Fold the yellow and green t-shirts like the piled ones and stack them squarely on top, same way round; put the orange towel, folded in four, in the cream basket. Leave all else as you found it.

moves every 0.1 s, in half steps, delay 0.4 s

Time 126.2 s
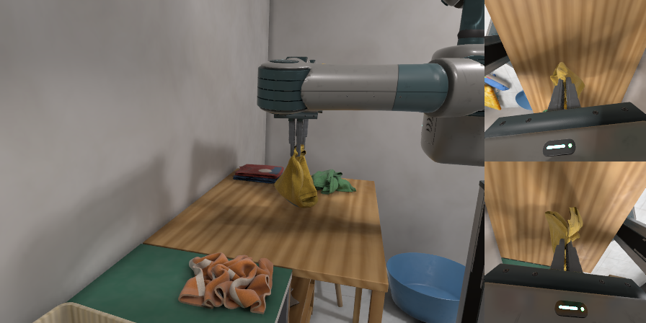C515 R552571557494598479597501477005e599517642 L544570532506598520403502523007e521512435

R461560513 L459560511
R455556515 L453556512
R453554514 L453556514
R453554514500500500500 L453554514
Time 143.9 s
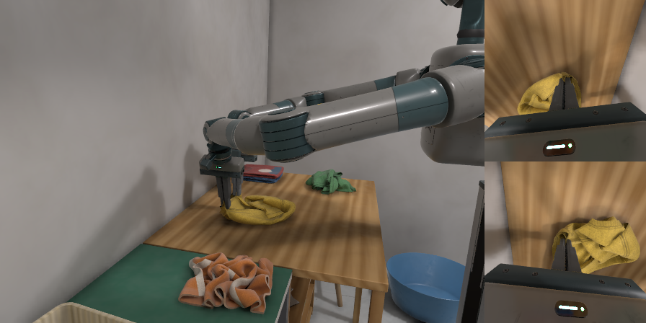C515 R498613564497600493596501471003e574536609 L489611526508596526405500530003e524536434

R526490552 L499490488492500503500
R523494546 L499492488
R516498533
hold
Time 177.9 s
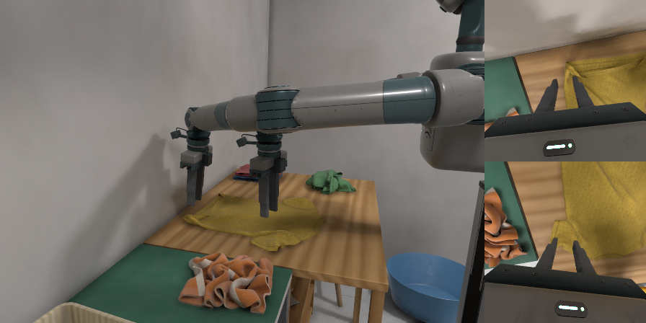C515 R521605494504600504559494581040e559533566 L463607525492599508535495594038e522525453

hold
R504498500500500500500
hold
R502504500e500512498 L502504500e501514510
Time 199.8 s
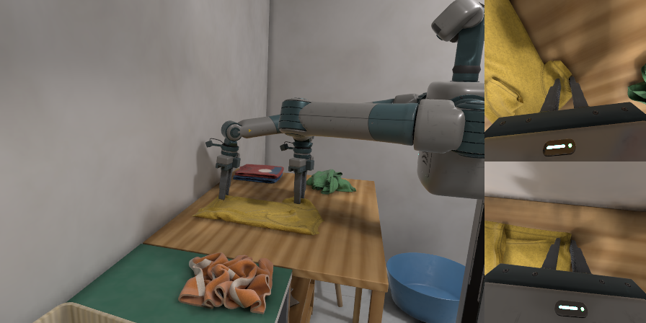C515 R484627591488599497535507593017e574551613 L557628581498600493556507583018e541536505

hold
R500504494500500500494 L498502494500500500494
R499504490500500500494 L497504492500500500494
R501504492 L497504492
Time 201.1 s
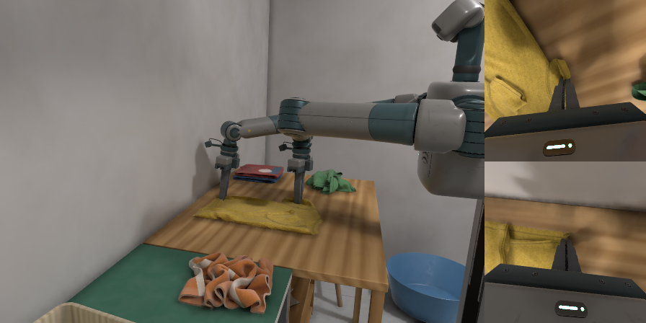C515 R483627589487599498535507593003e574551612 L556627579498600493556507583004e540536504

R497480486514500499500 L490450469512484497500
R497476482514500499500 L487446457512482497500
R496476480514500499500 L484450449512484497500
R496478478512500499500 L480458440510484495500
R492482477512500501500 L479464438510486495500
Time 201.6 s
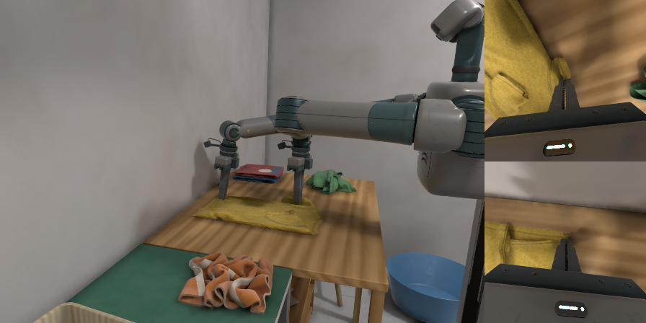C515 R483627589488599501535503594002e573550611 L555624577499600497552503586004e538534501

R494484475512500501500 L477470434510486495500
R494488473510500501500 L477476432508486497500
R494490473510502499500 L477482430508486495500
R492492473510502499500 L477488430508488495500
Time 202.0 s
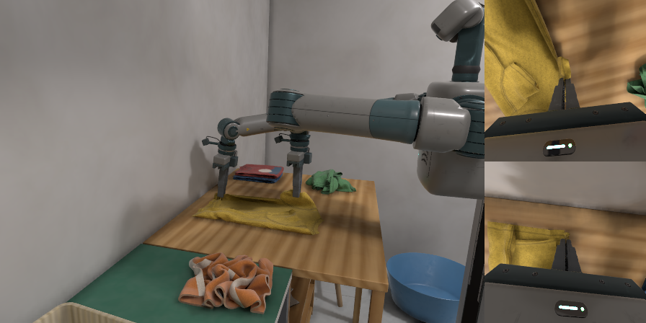C515 R482623586489599508535496594002e570547607 L553617569501600503544497590004e531529489

R492494473510500501500 L475494430508488495500
R492496473512500501500 L475500428508488495500
R494498473512500501500 L475502430508486495500
R494500475512502501500 L477506430508486495500e487508407
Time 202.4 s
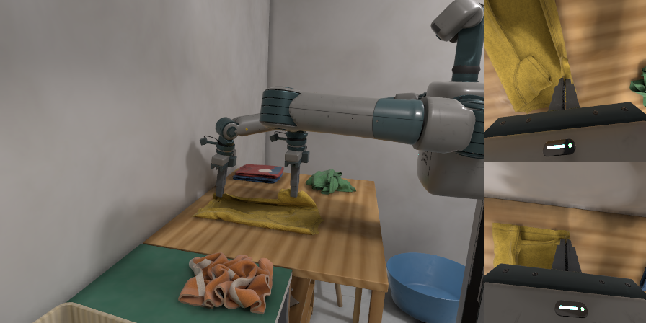C515 R480622582489598514536491593002e568546603 L549613559503600509536491593004e526527475

R492504475512500501500 L477512432508486495500
R494508475512500501500 L479522434510484495500
R494514477512500499500 L480534442511482493500
R495518482514502499500 L484542451513482491500
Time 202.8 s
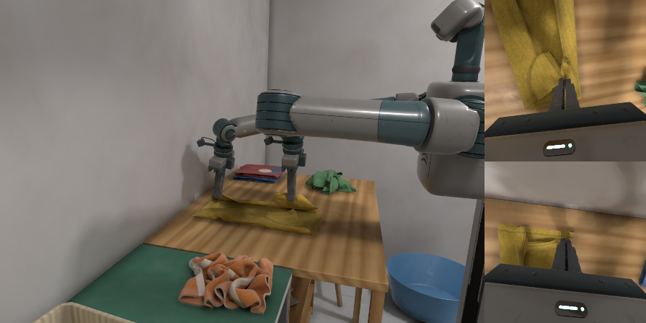C515 R479621578489597520536485592002e565545597 L544613548504599514529485594004e522528459

R497518486514502501500 L489544465511482491500
R501514492512500501500 L494538475509486493500
R502508496508500501500 L499526488
L500512494504496498500
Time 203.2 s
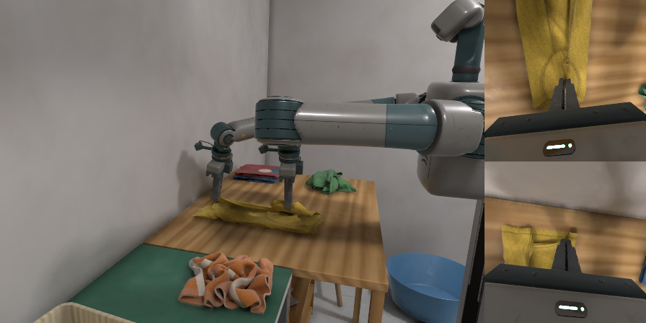C515 R477623574489596526536479591002e563545591 L541617538506598520520479596004e521530444

L502504498
hold
R502500500
hold
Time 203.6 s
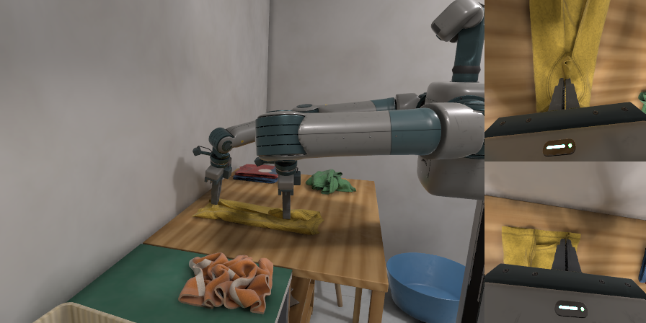C515 R477625573489594532536474589002e562547585 L539623534508596526513473596004e521537435

hold
hold
hold
L502498502
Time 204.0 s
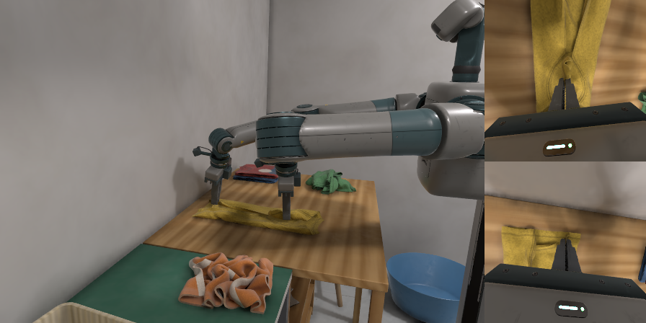C515 R477626572489594532537474589002e561547585 L539623533508596527512473595004e522538434

L502500504
hold
hold
L502498500
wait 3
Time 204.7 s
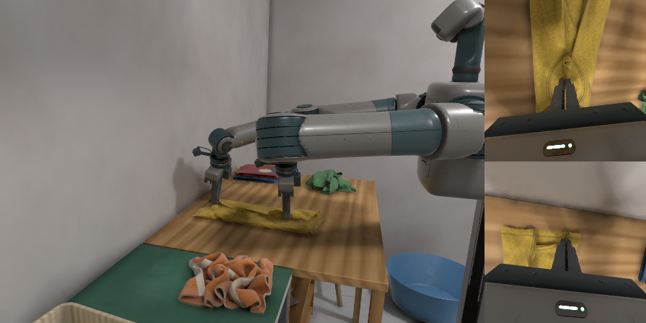C515 R477626572489594532537474589002e561547584 L539624534508596526512473595004e522538434

R499492490496500504523 L497494486498498500526
R496486480492500505500 L492488469496498502500
R490480467485498507500 L487484457490494501500
R489480461483498507500 L485482455486494503500
R490482471486498505500 L490486467
L495492482
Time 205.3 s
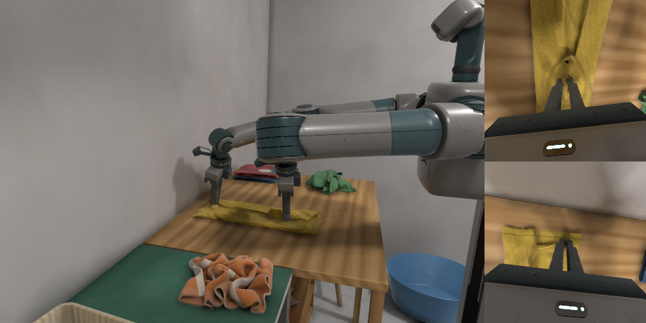C515 R477625572489594531537475589023e561547585 L539623533508596526512473596029e522538434

hold
R502498498
hold
hold
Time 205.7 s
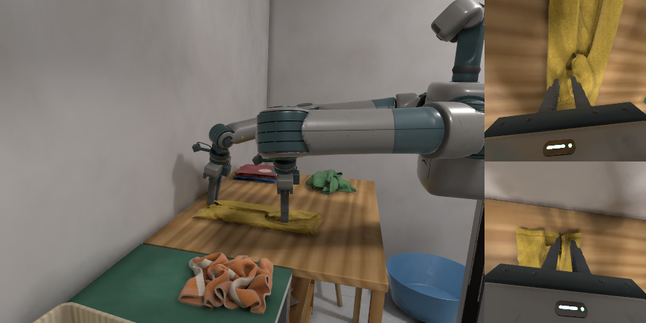C515 R475623567485596524536483592025e562546586 L537621526507598521509479597030e522534431

hold
hold
R504498502
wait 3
R514482501496502500525 L502488494496494500520
R524464502490506501500 L505476488494488500500
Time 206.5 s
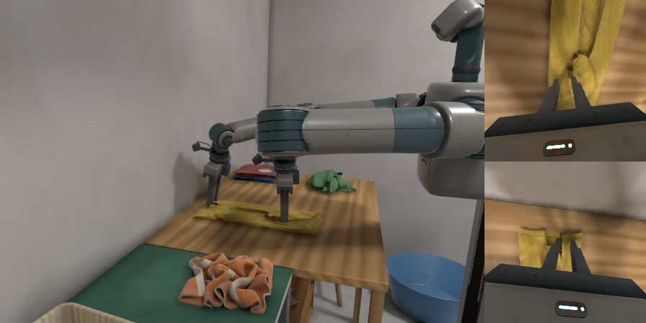C515 R474623566485596523536484592025e562546586 L536621526506598520509480597030e522534431

R540438503484512503500 L506458478492480501500
R554420504478516502500 L510446473490472501500e502454494
R568414503474520500500 L513442467488466501500
R578416504474522500500 L517446467486462501500
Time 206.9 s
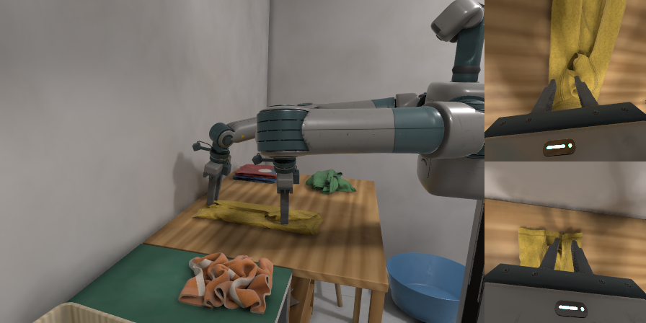C515 R475622566485596522537485592046e562546587 L536620525506598519508480598050e522534431

R586434505476526498500 L520462469488460499500
R590454505478528498500 L526476476490460499500
R594472505480532496500 L530488478492458499500
R596482503482532497500 L536496481492458501500
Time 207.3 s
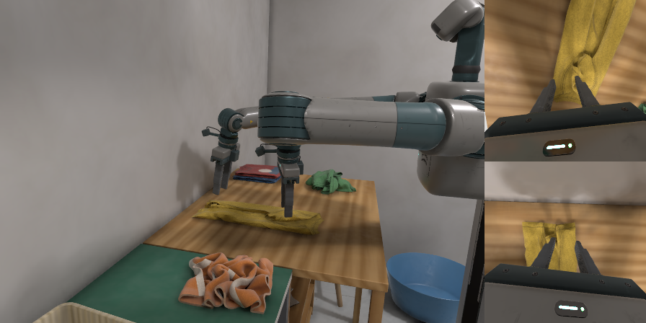C515 R482612567485598514544494590050e566540600 L537613522504599516495485599050e522527430

R598488505484532495500 L540500481494458502500
R600490506486534495500 L544502481494458502500e499492514
R604492506488536495500 L544502481496456500500e499496510
R608494506488538495500 L546504479496456500500e499496512
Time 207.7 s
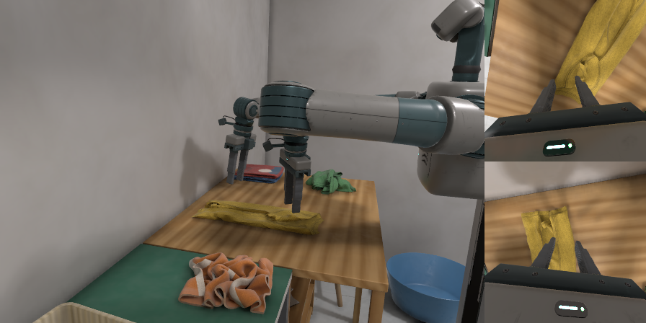C515 R497603568486599503558506581050e574538615 L541608517501600510470491595050e523522430

R614494505488538493500 L544506481498458500500
R618496503488540493500 L539508483498462502500
R620498501490540493500 L531510488498470502500
R621500497490540493500 L525512492498476502500
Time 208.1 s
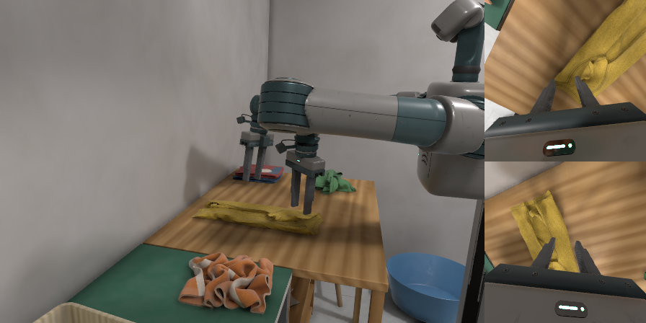C515 R513601569488599498573510568050e582539626 L548609514498600507449493586050e522521432

R621504495492538493500 L516516495500480500500
R619510493492538493500 L512524495500484500500
R619516491492538493500 L510532497500486500500
R617520487492538493500 L508540499500488500500
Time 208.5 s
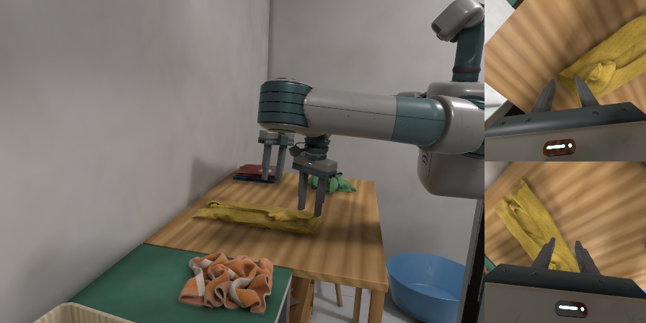C515 R531601570489599495586512550050e592541636 L554610512496600505432494573050e522521434

R617526485494536494500 L506546500500490502500
R614528485494534494500 L506548500500492502500
R597528487496530496500 L504544500
R577522488496524496500 L504534500e499524510
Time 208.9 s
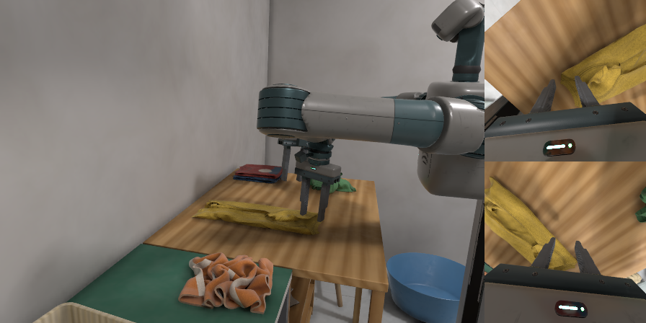C515 R549602569490599493595511530050e601543644 L556615511496600504426494567050e522524435

R549514492 L502522500e500512506
hold
hold
hold
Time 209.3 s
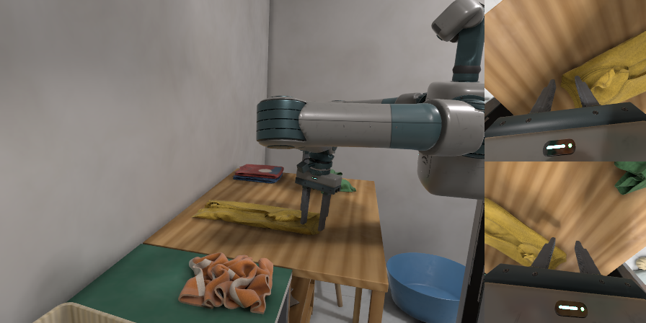C515 R565606567491599492599510514050e608547648 L556621512495600504423494564050e521530437

hold
hold
hold
hold
R498498496 L500498496
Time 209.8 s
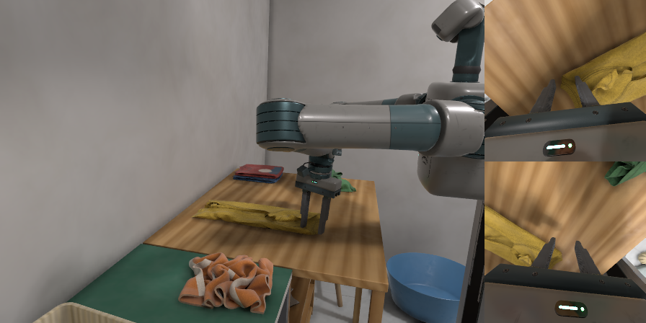C515 R571608566492599491599509507050e610549649 L556624512495600504423493563050e521532438

hold
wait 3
L496504502
L490510505
L490510505
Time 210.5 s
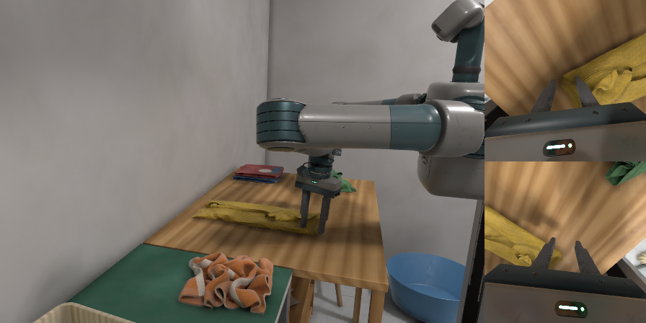C515 R571608566492599491599509507050e610549649 L556624512495600504423493564050e521532438

hold
hold
hold
hold
L500500498
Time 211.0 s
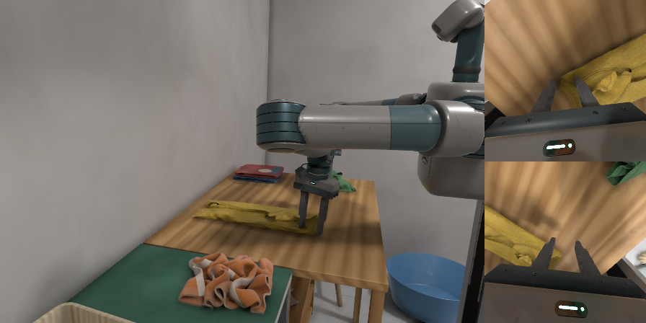C515 R570608566492599491599509507050e610549649 L555625512495600504423493563050e521533438

L500502498
L500504498
L502506498
L502506500
L502506500
L500506500
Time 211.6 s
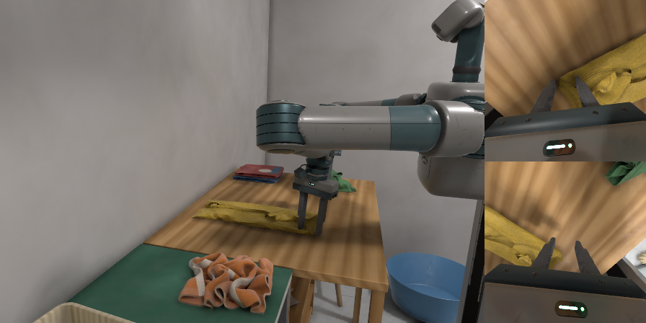C515 R570608566492599491599509507050e610549649 L554626512495600504423493564050e521533438

hold
L500504498
L500504498
hold
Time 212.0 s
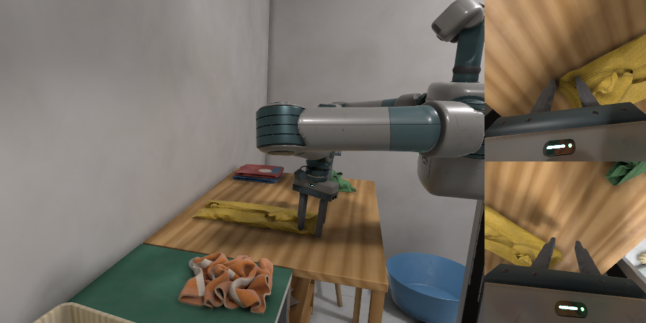C515 R570608566492599491599509507050e610549649 L554627512495600504423493564050e521534438

hold
L500504500500500500484
L496504504502500500500
L491504507502500502500
L492502505
hold
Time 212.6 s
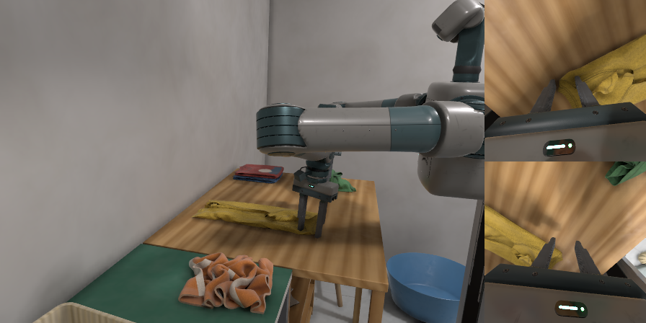C515 R571608566492599491599509507050e610549649 L554628512494600504423493564050e521534438

hold
hold
hold
L500502500500500500490
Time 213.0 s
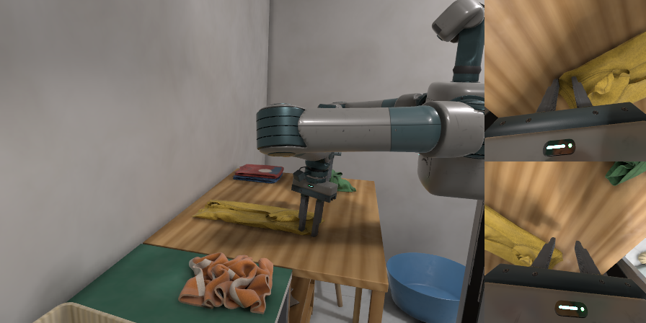C515 R571608566492599491599509507050e610549649 L553628513494600505423492563034e521535438

L496502504502500502490
L491504507502500502490
L491502507502500502490
L496504504502500500503
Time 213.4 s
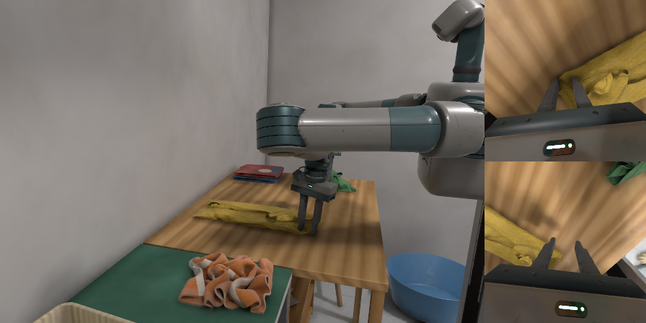C515 R571608566492599491599509507050e610549649 L553628514493600505423492563031e521534438

hold
hold
hold
hold
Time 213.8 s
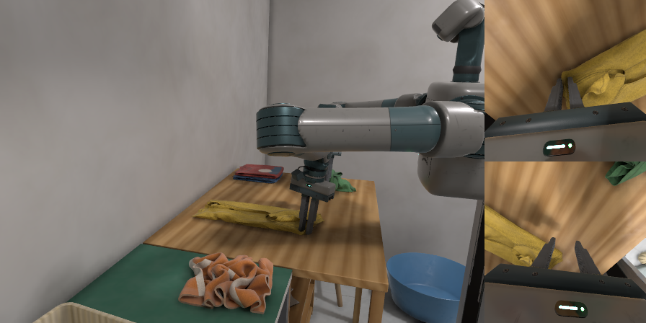C515 R571608566492599491599509507050e610549649 L552628515492600506423490563017e521534438

hold
L498502502500500500491
L494502506500500500491
L494504506500500500494
L494504504500500500495
hold
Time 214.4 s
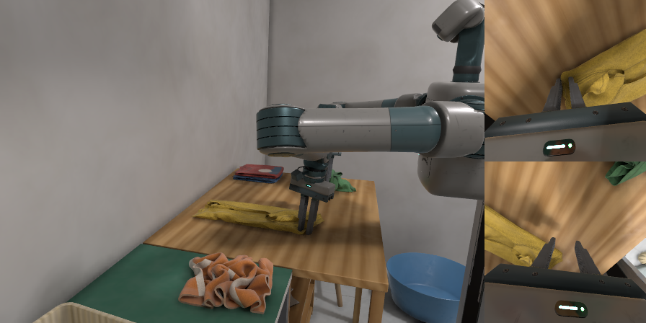C515 R571608566492599491599509507050e610549649 L551628515492599507423490563018e521535438

hold
hold
R501502490502500500500 L500502498504496498490
R500508480 L500500498508490495500
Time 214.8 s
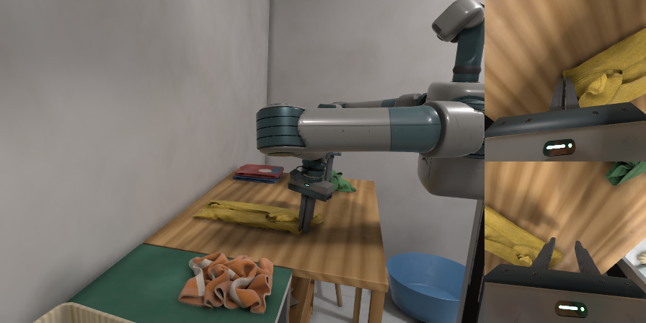C515 R571608566492599491599509507050e610549649 L550627516492599507423490563004e521535438

R497516462504500498500 L500496498517484491500
R496522448506502498500 L500494498523480486500
R493528437508502499500 L502492498527480486500
R489530431 L502492498527482486500
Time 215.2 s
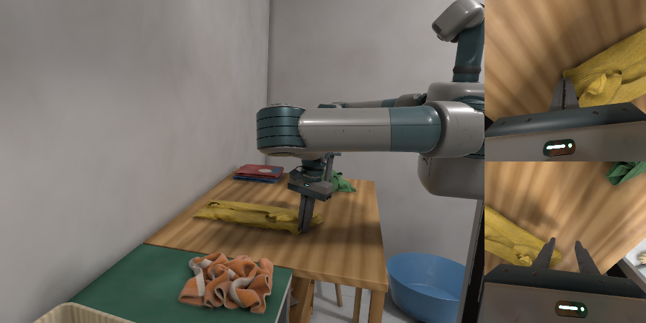C515 R571608565492599492599509507050e610549649 L550627516493599508423490563004e521535438

R487532429508500499500e423522430 L502494498525486488500
R485532429508500501500e427522430 L502494500523488488500
R487538435e437524431 L502496500521490490500
R488544445506500500500 L502496498517492491500
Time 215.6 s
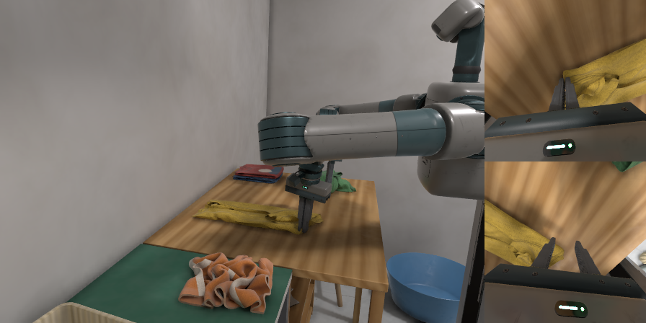C515 R569612558493600495599508507050e601552643 L550627516498598519416488553004e522538428

R493546463
R496542480 L502498500506498498500
R501530492
hold
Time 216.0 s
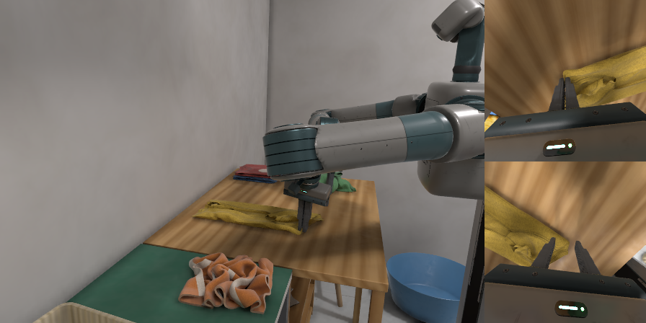C515 R567618547493600499600507507050e589555631 L550626516503595531412488546004e525542417

hold
hold
hold
hold
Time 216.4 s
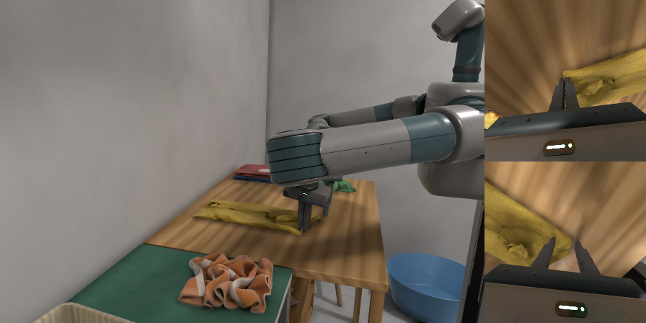C515 R566625543494600500600506507050e586560626 L550626516503594534411487544004e526543413

hold
R502500502 L502500502
L504500502
hold
hold
R502498500
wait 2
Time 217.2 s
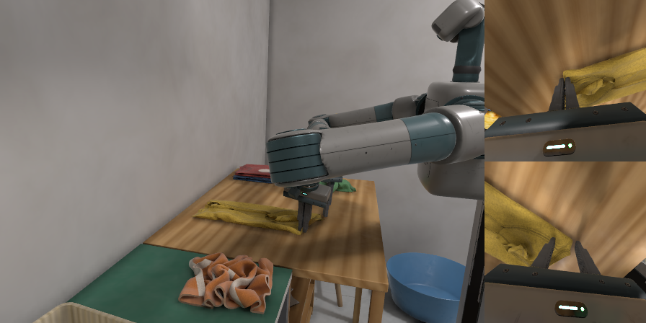C515 R566625543493600500600507507050e586561626 L550626516503594534411487544004e526543413

hold
R502502500
R502504500
R502506500
R502504500
R502504500
R502504500
R502504500
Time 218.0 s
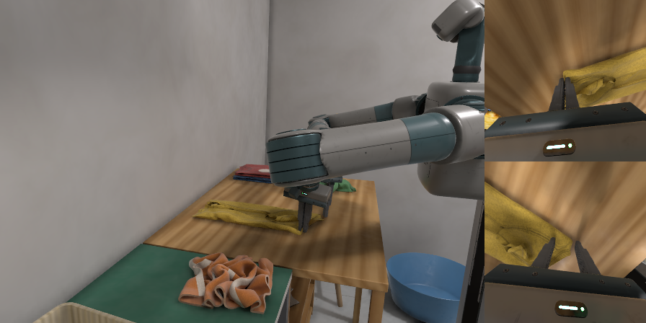C515 R566625543493600500600507507050e586561626 L550626516503594534411487544004e526544413

R502506500
R502506500
hold
hold
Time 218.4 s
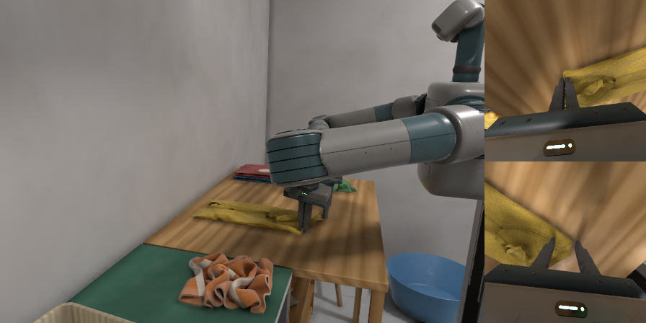C515 R566626543493600500600507507050e587561626 L550626516503594534411487544004e526544413

hold
R496500500500500502483
R488500499
R486500499500500504500
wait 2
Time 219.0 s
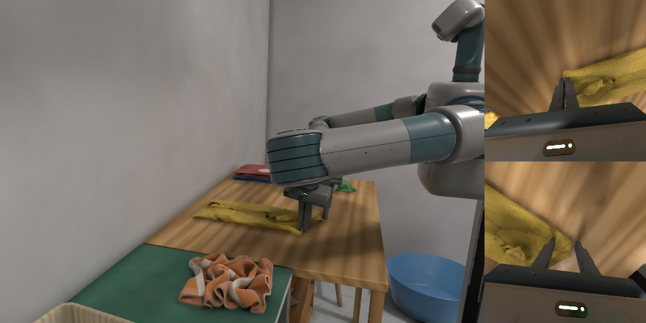C515 R566627543493600500599507507051e587562626 L550626516503594534411487544004e526544413

hold
hold
R496502498500500500490
R490502497500500502490
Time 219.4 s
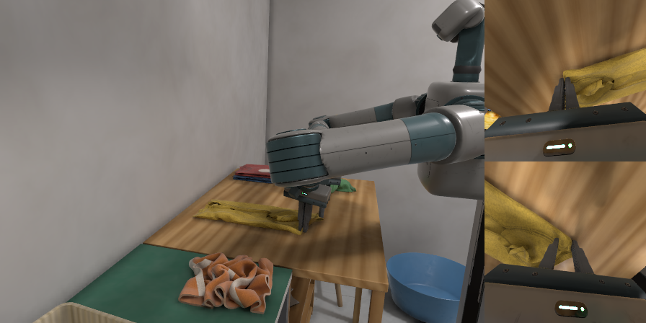C515 R564627543491600500599509507033e587562626 L550626516503594534411487544004e526544413

R488502497500500504490
R490502499
hold
R498502500500500500504
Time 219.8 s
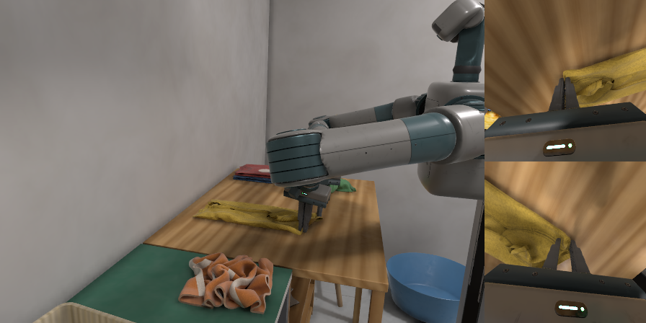C515 R564627543491600500599509507024e587562626 L550626516503594534411487544004e526544413

R500502500
hold
hold
hold
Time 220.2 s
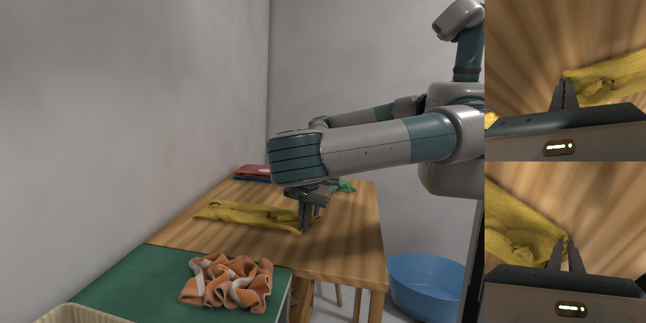C515 R562627543489599500599511507014e587562626 L550626516503594534411487544004e526544413

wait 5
R498502500500500500491
R492502499500500500491
R490502499500500500491
R492504499500500500495
R496504500500500500495
hold
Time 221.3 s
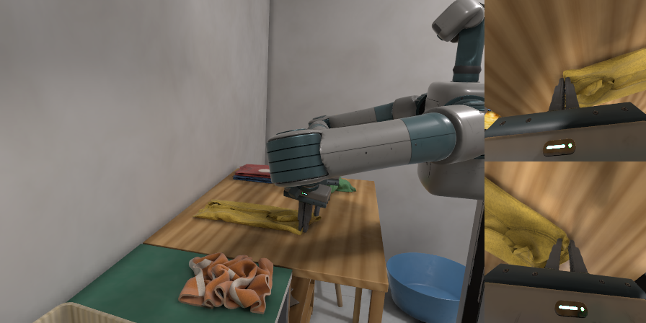C515 R562627543490599500599510507018e587562626 L550626516503594534411487544004e526544413

hold
R498490502496502498500 L498486502498498500500
R496476502494504498500 L496472502496498500500
R488454505490508497490 L488452505494496500500e493456515
R479436508488510499500 L479438508492494499500
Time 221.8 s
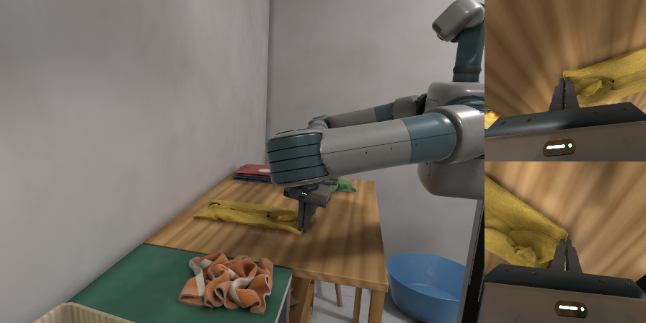C515 R561627543490599500599510507004e586562626 L550626516503594534411487544004e526544413

R467428514486510501500 L467430514492492499500
R456430519486510503500 L457432517490492501500
R446438522486510503500 L446438520492494501500
R440444524488510503500 L442444524492494501500
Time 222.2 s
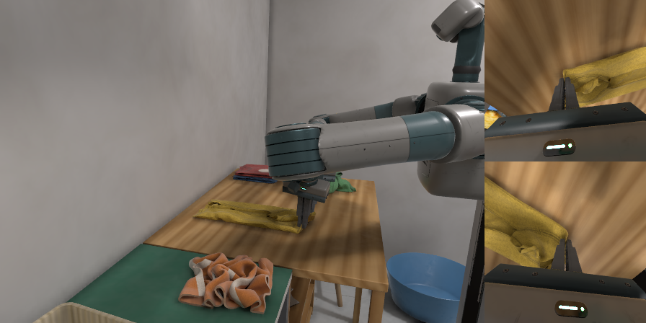C515 R560625543491600497599509505004e587560627 L549623516503594533411488543003e525541414

R436450525488510503500 L436450525492494501500
R432454525488510503500 L432456525492494501500
R430460527490510503500 L430462527494494502500e495470536
R428464529490508503500 L428466527494494502500
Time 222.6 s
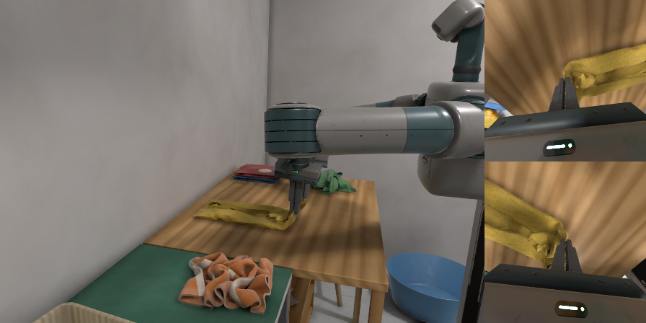C515 R552613546490599489599510498004e589555631 L542611519502596528409490540003e524532418

R426472528492508501500 L426472528
R423476530494508502500 L426478528496496502500
R421482530496510500500 L424482528498496502500
R421486530498510500500 L424486528500494502500
